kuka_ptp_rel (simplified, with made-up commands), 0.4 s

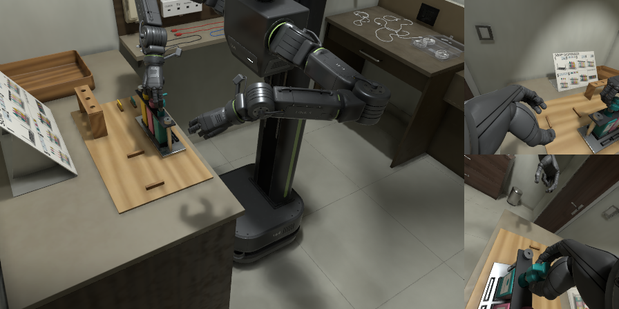R joints 116 22 -122 111 89 -28 29, 461 38 991, -1 0 -100, 47 88 0, 25, tips 12 19 104, 20 57 105, 5 56 105, -8 36 47, -18 35 43. L joints 122 97 -118 122 105 -45 34, 440 297 1060, 0 -65 -76, -100 -1 0, 36, tips 12 -15 104, 20 -63 106, 5 -63 106, -9 -34 56, -18 -33 50. Torso joints 718. Base. Camera 818 1045 1698, -41 -63 -66, -86 51 4

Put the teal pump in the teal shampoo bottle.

R: PTP_REL {A1 -0.81, A2 -0.16, A3 -0.56, A4 -0.02, A5 -2.05, A6 0.84, A7 0.42}
R: GRIP(10.8)
